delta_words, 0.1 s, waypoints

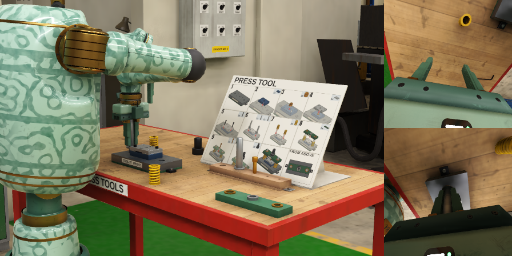R -192 375 1838, -1 100 -1, 73 1 68, 16. L -180 280 2082, -1 100 0, -73 0 -69, 72. Base. Camera 439, 0 18 98, 100 0 0

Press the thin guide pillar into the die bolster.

R down 3 tipaway 0 close 16 L up 1 near 1 tipaway 0 B500500500
